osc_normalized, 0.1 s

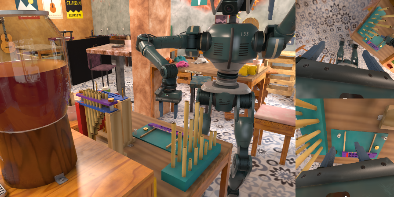R 494 -264 189, 0 -1 -100, -10 -100 1, 55. L 492 162 612, 0 0 -100, 0 -100 0, 110. Base. Camera 1423 -69 615, -90 -28 -34, -29 96 -2

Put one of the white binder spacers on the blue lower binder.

[-0.003, 0.051, -0.132, -0.002, 0.003, -0.059, -0.01, 0.000, 0.000, 0.000, 0.000, 0.000, 0.000, -1.00, 0.000, 0.000, 0.000]
